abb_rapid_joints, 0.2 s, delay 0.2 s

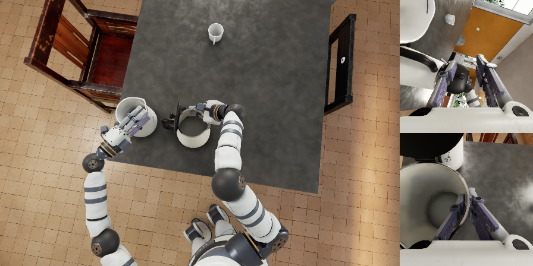R joints 151 -9 -39 98 -90 60 -121, 538 -283 922, 57 35 -75, 63 -77 12, 6. L joints 101 9 112 45 141 48 38, 604 -102 1042, 21 -97 -12, 30 -5 95, 42. Torso joints 410. Camera 310 -145 1878, 14 -10 -98, -59 -81 0
T_ROB_R: MoveAbsJ [151.0,-9.1,-39.4,98.2,-89.9,60.5,-121.0], vmax, fine, tool0;
T_ROB_R: g_MoveTo 6.3;
T_ROB_L: MoveAbsJ [101.0,9.5,112.4,45.1,140.9,48.4,38.0], vmax, fine, tool0;
T_ROB_L: g_MoveTo 41.8;
Set_torso [409.8];

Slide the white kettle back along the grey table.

T_ROB_R: MoveAbsJ [150.8,-8.8,-39.3,97.7,-90.4,61.0,-120.2], vmax, fine, tool0;
T_ROB_R: g_MoveTo 50.2;
T_ROB_L: MoveAbsJ [101.1,9.5,112.4,45.3,140.8,48.3,38.1], vmax, fine, tool0;
